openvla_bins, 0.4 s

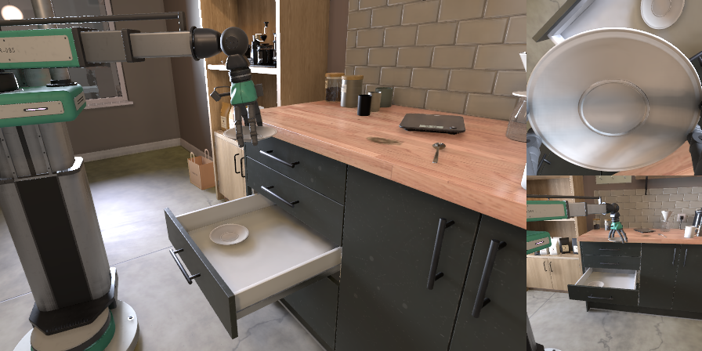R -33 -114 910, 17 92 35, 9 -37 93, 126, tips 18 -80 143, 18 80 142, -18 78 144, -18 -80 143. Camera 1149, -3 -93 -36

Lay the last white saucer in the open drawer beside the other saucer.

129 158 140 128 128 129 255 129 129 128 128 128 128 128 129 128 128 128 128
